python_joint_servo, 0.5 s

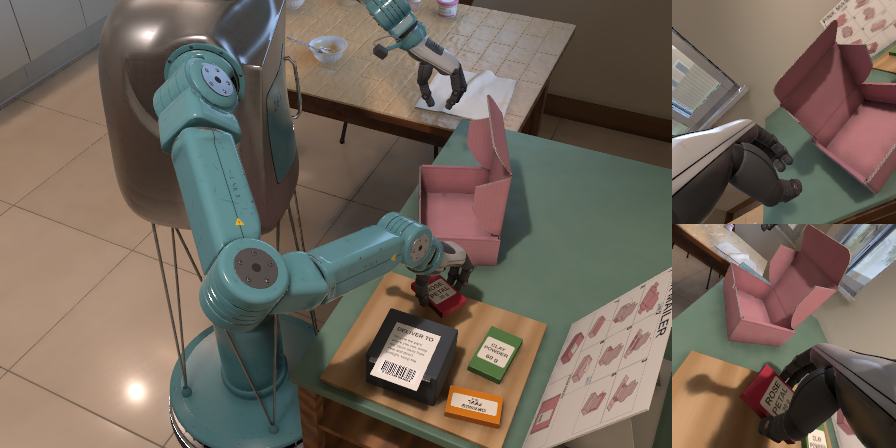R joints 49 66 -71 114 57 -38 11, 431 -241 872, 2 1 -100, 75 66 2, 50, tips 15 11 124, 21 76 125, 4 76 125. L joints 57 56 -63 136 35 -81 62, 432 185 991, 7 -1 -100, -98 18 -7, 22, tips 16 -28 124, 21 -66 125, 5 -65 125. Torso joints 345. Base. Camera 345 -1098 1780, -8 74 -66, 100 9 -2
right.servo_j([0.858, 1.156, -1.233, 1.998, 0.986, -0.671, 0.191])
right.gripper.move(0.050)
right.move_thumb(0.015, 0.011, 0.124)
right.move_index(0.021, 0.076, 0.125)
right.move_middle(0.004, 0.076, 0.125)
left.servo_j([0.998, 0.974, -1.092, 2.368, 0.615, -1.417, 1.086])
left.gripper.move(0.022)
left.move_thumb(0.016, -0.028, 0.124)
left.move_index(0.021, -0.066, 0.125)
left.move_middle(0.005, -0.065, 0.125)
torso.move(0.345)
base.move(0.000, 0.000, 0.000)

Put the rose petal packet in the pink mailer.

right.servo_j([0.927, 1.205, -1.187, 2.082, 1.076, -0.765, 0.189])
right.gripper.move(0.036)
right.move_thumb(0.016, 0.028, 0.122)
right.move_index(0.021, 0.066, 0.123)
right.move_middle(0.004, 0.070, 0.124)
left.move_thumb(0.015, -0.029, 0.124)
left.move_middle(0.005, -0.066, 0.125)
